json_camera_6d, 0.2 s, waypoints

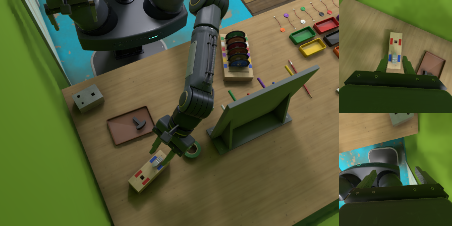R -296 -289 915, -5 39 92, -95 28 -17, 110. L -30 127 863, -43 68 59, -71 -66 24, 39. Camera 946, 5 -39 -92
{"right": {"position": [-0.296, -0.289, 0.915], "rotation": [0.319, 0.879, -0.356, -0.946, 0.276, -0.168], "gripper": 0.110}, "left": {"position": [-0.030, 0.127, 0.863], "rotation": [-0.551, 0.316, -0.772, -0.712, -0.660, 0.238], "gripper": 0.039}}

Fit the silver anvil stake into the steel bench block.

{"right": {"position": [-0.296, -0.288, 0.915], "rotation": [0.319, 0.878, -0.356, -0.946, 0.275, -0.168], "gripper": 0.110}, "left": {"position": [-0.030, 0.129, 0.865], "rotation": [-0.553, 0.312, -0.772, -0.713, -0.657, 0.245], "gripper": 0.039}}
